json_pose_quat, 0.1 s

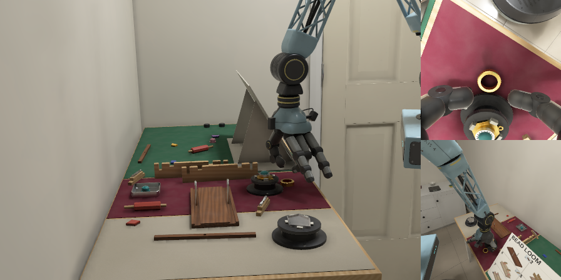R 467 161 47, 0 0 -100, -75 66 0, 41, tips 0 -33 158, 30 124 157, 0 31 161, -30 124 157. Base. Camera 225 1454 468, 33 -91 -25, -94 -33 -4
{"arm": {"position": [0.467, 0.161, 0.047], "rotation": [0.002, -0.415, 0.910, 0.001], "gripper": 0.041, "thumb": [0.000, -0.033, 0.158], "index": [0.030, 0.124, 0.157], "middle": [0.000, 0.031, 0.161], "ring": [-0.030, 0.124, 0.157]}, "base": [0.000, 0.000, 0.000]}

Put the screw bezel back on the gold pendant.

{"arm": {"position": [0.467, 0.161, 0.045], "rotation": [0.001, -0.415, 0.910, 0.001], "gripper": 0.042, "middle": [0.000, 0.031, 0.160], "ring": [-0.030, 0.125, 0.157]}}
